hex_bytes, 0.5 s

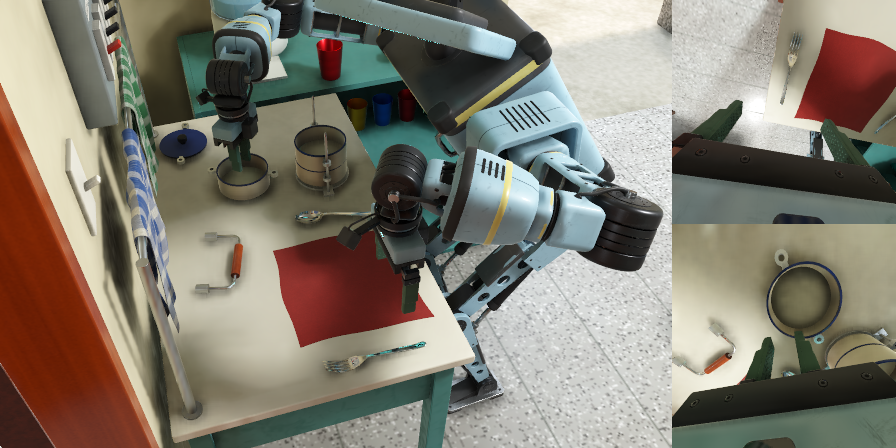R -237 907 1160, 0 100 -1, 38 0 93, 30. L 69 801 712, 0 100 0, -28 0 96, 110. Base. Camera 1145, -2 69 72, 100 3 0

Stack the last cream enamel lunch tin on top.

87B7279988038064CDC37800800800800800800000800800800
